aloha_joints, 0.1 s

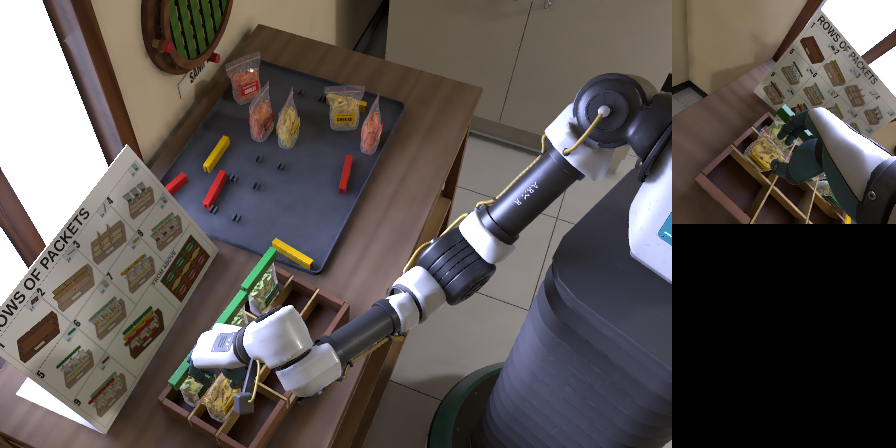R joints 35 12 63 -22 -76 57, 580 -426 936, 2 -2 -100, 49 -87 2, 32, tips 15 24 124, 23 71 125, 5 70 125, -10 40 66, -21 39 59. Torso joints 441. Base. Camera 779 41 2044, -41 -41 -82, -71 70 0
[0.604, 0.209, 1.104, -0.378, -1.326, 0.994, 0.33, 0.015, 0.024, 0.124, 0.023, 0.071, 0.125, 0.005, 0.070, 0.125, -0.010, 0.040, 0.066, -0.021, 0.039, 0.059, 0.441, 0.000, 0.000, 0.000]

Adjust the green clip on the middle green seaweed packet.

[0.605, 0.210, 1.106, -0.377, -1.328, 0.993, 0.33, 0.016, 0.024, 0.124, 0.023, 0.071, 0.125, 0.006, 0.071, 0.125, -0.010, 0.040, 0.066, -0.021, 0.039, 0.059, 0.441, 0.000, 0.000, 0.000]
